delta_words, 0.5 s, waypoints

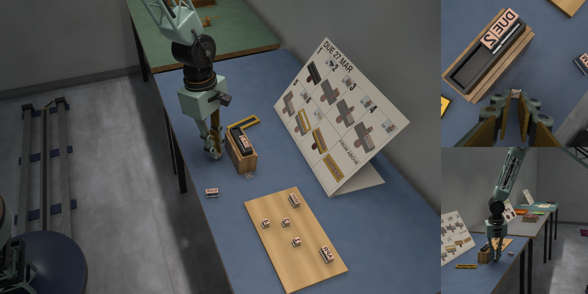R -16 782 706, 15 98 -12, -62 0 -79, 14. Camera 818, 0 74 68, 100 0 0

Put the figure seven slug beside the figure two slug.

R right 15 up 104 away 3 tipaway 1 cw 16 close 14
